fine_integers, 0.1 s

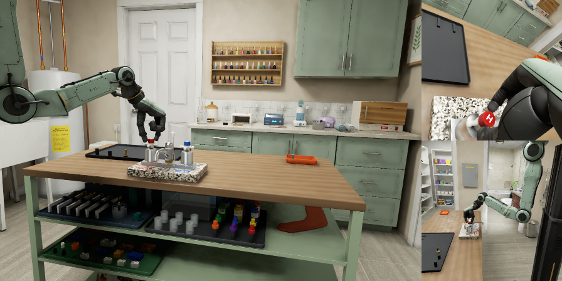R 532 -124 965, 0 0 -100, 93 -36 0, 16, tips 19 32 148, 20 81 150, 8 52 87, -14 48 78. Base. Camera -340 -804 1143, 89 42 -17, 43 -90 2
53177,-12449,96509,25907,17731,-27,1573,1908,3157,14850,2007,8073,15015,831,5207,8705,-1376,4788,7822,0,0,0

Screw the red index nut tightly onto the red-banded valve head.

53182,-12435,96501,23416,21001,74,1582,1832,3168,14855,1981,8047,15006,752,5184,8927,-1375,4813,7892,9,0,-2
